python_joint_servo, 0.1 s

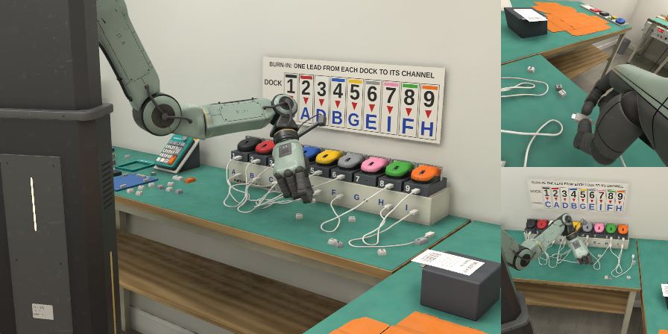R joints 52 18 75 -41 -103 132, 262 -492 70, -2 -35 -94, -100 5 0, 0, tips 22 43 128, 26 70 131, 8 54 76, -13 52 67. Torso joints 735. Base. Camera -1298 -672 552, 95 20 -24, 21 -98 0
arm.servo_j([0.912, 0.320, 1.308, -0.716, -1.798, 2.299])
arm.gripper.move(0.000)
arm.move_thumb(0.022, 0.043, 0.128)
arm.move_index(0.026, 0.070, 0.131)
arm.move_middle(0.008, 0.054, 0.076)
arm.move_ring(-0.013, 0.052, 0.067)
torso.move(0.735)
base.move(0.000, 0.000, 0.000)

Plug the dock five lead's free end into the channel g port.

arm.servo_j([0.904, 0.306, 1.376, -0.735, -1.737, 2.157])
arm.move_thumb(0.025, 0.060, 0.118)
arm.move_index(0.028, 0.052, 0.120)
arm.move_middle(0.008, 0.053, 0.077)
